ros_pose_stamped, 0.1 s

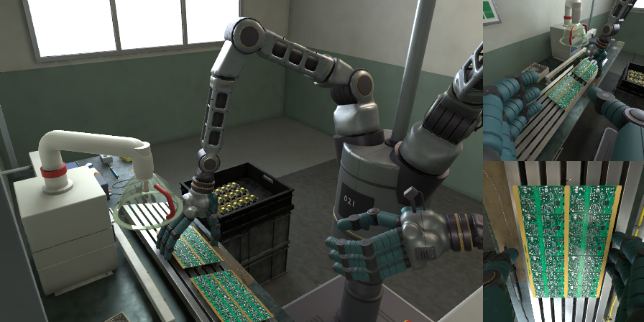R 688 -327 829, 26 0 -97, 97 0 26, 192, tips 0 -111 232, 37 109 235, 0 109 235, -37 109 235. L 530 252 1164, 55 -76 -34, -81 -58 0, 99, tips 0 65 232, 37 -62 234, 0 -63 234, -37 -62 234. Camera 1162 730 1749, -50 -75 -44, -83 55 1
right_pose: {position: {x: 0.6878, y: -0.3267, z: 0.8290}, orientation: {x: 0.700, y: 0.702, z: 0.093, w: 0.093}}
right_gripper: {position: 0.1921}
right_thumb: {thumb_x: 0.0000, thumb_y: -0.1113, thumb_z: 0.2319}
right_index: {index_x: 0.0368, index_y: 0.1088, index_z: 0.2350}
right_middle: {middle_x: 0.0000, middle_y: 0.1091, middle_z: 0.2348}
right_ring: {ring_x: -0.0368, ring_y: 0.1091, ring_z: 0.2348}
left_pose: {position: {x: 0.5295, y: 0.2522, z: 1.1640}, orientation: {x: 0.730, y: -0.373, z: 0.509, w: 0.262}}
left_gripper: {position: 0.0995}
left_thumb: {thumb_x: 0.0000, thumb_y: 0.0652, thumb_z: 0.2317}
left_index: {index_x: 0.0368, index_y: -0.0623, index_z: 0.2342}
left_middle: {middle_x: 0.0000, middle_y: -0.0626, middle_z: 0.2343}
left_ring: {ring_x: -0.0368, ring_y: -0.0623, ring_z: 0.2343}

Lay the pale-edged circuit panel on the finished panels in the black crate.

right_pose: {position: {x: 0.6887, y: -0.3276, z: 0.8291}, orientation: {x: 0.700, y: 0.702, z: 0.093, w: 0.092}}
right_gripper: {position: 0.1717}
right_thumb: {thumb_x: 0.0000, thumb_y: -0.1005, thumb_z: 0.2319}
right_index: {index_x: 0.0369, index_y: 0.0975, index_z: 0.2350}
right_middle: {middle_x: 0.0000, middle_y: 0.0974, middle_z: 0.2348}
right_ring: {ring_x: -0.0369, ring_y: 0.0974, ring_z: 0.2348}
left_pose: {position: {x: 0.5293, y: 0.2518, z: 1.1638}, orientation: {x: 0.730, y: -0.374, z: 0.509, w: 0.262}}
left_gripper: {position: 0.1002}
left_thumb: {thumb_x: 0.0000, thumb_y: 0.0657, thumb_z: 0.2317}
left_index: {index_x: 0.0369, index_y: -0.0626, index_z: 0.2342}
left_middle: {middle_x: 0.0000, middle_y: -0.0629, middle_z: 0.2343}
left_ring: {ring_x: -0.0369, ring_y: -0.0626, ring_z: 0.2344}
